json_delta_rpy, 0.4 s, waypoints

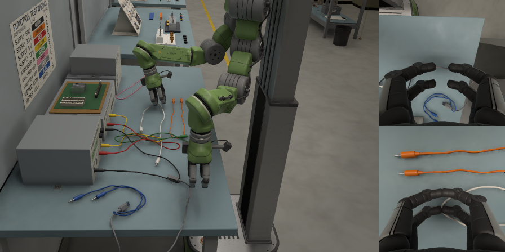R 364 -111 23, -30 2 -95, 5 100 0, 0, tips 18 -3 132, 18 6 132, -18 6 131, -18 -7 130. L 249 545 87, 0 -1 -100, 0 100 -1, 21, tips 18 18 131, 18 -18 131, -18 -18 131, -18 18 131. Base. Camera 354 1445 781, -7 -87 -49, -100 5 5

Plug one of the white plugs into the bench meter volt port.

{"right": {"position": {"x": 0.2, "y": -0.1, "z": 0.1}, "rotation": {"roll": 0.0, "pitch": -0.1, "yaw": 0.0}, "thumb": {"thumb_x": 0.0, "thumb_y": 22.0, "thumb_z": -19.9}, "index": {"index_x": 0.0, "index_y": -33.9, "index_z": -31.9}, "middle": {"middle_x": 0.0, "middle_y": -30.0, "middle_z": -27.1}, "ring": {"ring_x": 0.0, "ring_y": 29.8, "ring_z": -27.1}}, "left": {"position": {"x": -0.1, "y": -0.3, "z": 0.1}, "grip": 0.17, "thumb": {"thumb_x": 0.0, "thumb_y": -0.1, "thumb_z": 0.0}, "index": {"index_x": 0.0, "index_y": -0.3, "index_z": 0.3}, "middle": {"middle_x": 0.0, "middle_y": -0.6, "middle_z": 0.5}, "ring": {"ring_x": 0.0, "ring_y": 0.3, "ring_z": 0.5}}, "base": {"forward": -0.1, "left": 0.0, "turn_left": 0.0}}
